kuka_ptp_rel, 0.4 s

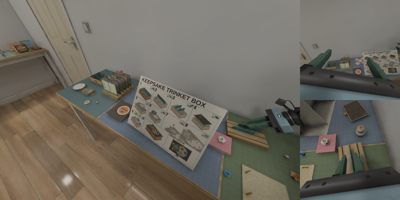R joints 102 69 -98 59 -39 69 -94, 537 -507 89, 27 62 -74, 92 -39 1, 21. L joints 49 64 55 123 -77 85 -16, 338 433 551, 87 -48 -7, -47 -79 -39, 110. Torso joints 433. Base. Head 2 41. Camera 183 3 549, 75 3 -66, 4 -100 0

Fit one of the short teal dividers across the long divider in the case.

R: PTP_REL {A1 -3.11, A2 -1.97, A3 0.38, A4 -0.05, A5 1.12, A6 -3.29, A7 -0.70}
